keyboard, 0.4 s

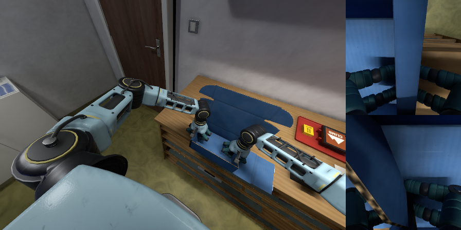R 314 612 237, 0 100 0, -83 0 56, 0, tips 19 -6 106, 19 7 106, -19 14 105, -19 -2 105. L 146 594 346, 7 100 -4, -82 8 56, 15, tips 19 17 107, 19 -14 105, -19 -14 104, -19 17 106. Base. Camera 1424, 0 76 65, 100 0 0

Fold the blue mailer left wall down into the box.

L> a2 r1 w1 k3 l4 x15 thumb 0 -6 -1 index 0 0 5 middle 0 0 5 ring 0 -5 0
